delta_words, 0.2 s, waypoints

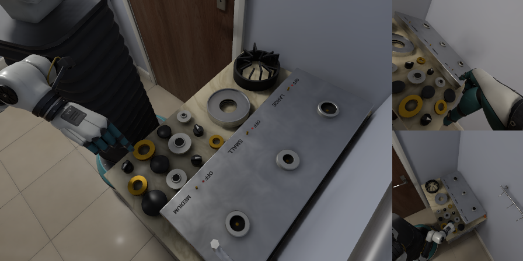R -255 488 283, 16 98 -7, 90 -17 -40, 70, tips 15 -11 123, 15 104 124, 6 43 75, -10 40 66, -21 39 60. Base. Camera 683, -8 84 53, 100 9 0

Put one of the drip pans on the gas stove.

R left 10 down 18 away 3 tipaway 0 close 18t500513501i500487500m500500500r500500500l500500500
